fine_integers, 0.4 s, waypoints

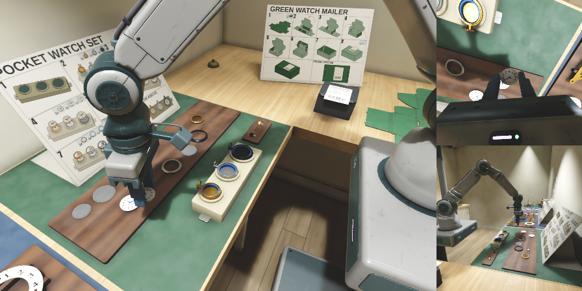R 552 238 93, 1 1 -100, -31 95 0, 36. Base. Camera 300 467 468, 31 -71 -64, -91 -41 2
55213,23769,9299,-4844,30980,68,3594,0,0,0

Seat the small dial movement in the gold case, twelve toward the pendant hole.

48430,17088,9361,-873,31376,102,3262,-5,0,-4
